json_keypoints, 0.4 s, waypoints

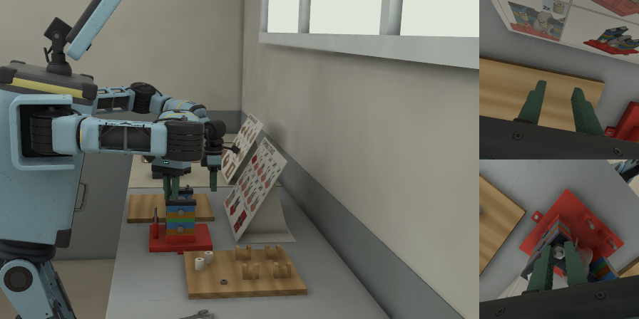R 343 -85 164, 0 -1 -100, -72 70 -1, 16. L 546 226 100, 1 0 -100, -14 -99 0, 35. Base. Camera 70 -1742 648, 27 94 -22, 96 -27 3
{"right": {"points": [342.4, -83.3, 283.9, 355.8, -97.2, 164.0, 329.9, -71.9, 163.7]}, "left": {"points": [545.3, 226.5, 220.2, 542.3, 198.9, 100.2, 550.1, 253.8, 100.2]}, "base": [0.0, 0.0, 0.000]}

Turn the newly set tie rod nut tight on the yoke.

{"right": {"points": [342.9, -84.0, 284.1, 341.7, -98.3, 164.2, 345.6, -71.5, 164.0]}, "left": {"points": [545.7, 225.5, 220.4, 542.6, 198.0, 100.4, 550.5, 252.9, 100.5]}, "base": [0.0, 0.1, 0.000]}
